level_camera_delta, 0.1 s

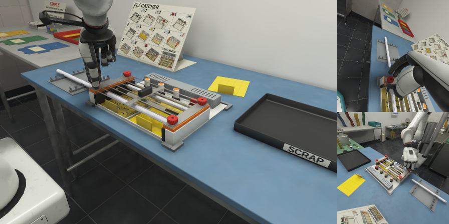R -236 290 701, -1 100 -2, -32 2 95, 35, tips 21 38 177, 34 94 178, 9 95 178, -14 57 91, -30 54 81. Base. Camera 380, 1 50 86, 100 -1 0

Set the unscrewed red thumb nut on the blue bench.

R500499500501528498499t500501500i500500500m500500500r500500502l500501502
